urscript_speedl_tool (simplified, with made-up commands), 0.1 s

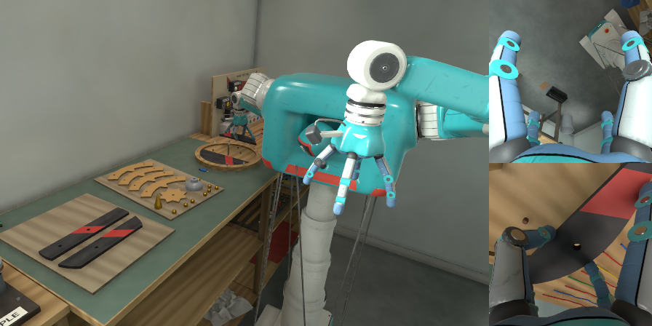R 12 565 1637, 6 99 11, 50 -12 86, 51, tips 0 -31 123, 87 0 116, 0 34 123, -86 0 116. L 200 261 506, 0 100 0, -89 0 46, 126, tips 0 73 123, 73 0 123, 0 -73 123, -73 0 123. Base. Camera 1504, 3 40 92, 100 -7 0

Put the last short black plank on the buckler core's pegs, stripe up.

right: speedl(in_tool([0.006, -0.009, 0.066, 0.00, 0.00, 0.00]), a=5)
right: rq_move(181)
right: set_thumb([0.000, 0.000, 0.000])
right: set_index([0.000, 0.000, 0.000])
right: set_middle([0.000, 0.000, 0.000])
right: set_ring([0.000, 0.000, 0.000])
left: speedl(in_tool([0.000, 0.000, 0.000, 0.00, 0.00, 0.00]), a=5)
left: rq_move(0)
left: set_thumb([0.000, 0.000, 0.000])
left: set_index([0.000, 0.000, 0.000])
left: set_middle([0.000, 0.000, 0.000])
left: set_ring([0.000, 0.000, 0.000])
set_base([0.000, 0.000, 0.00])
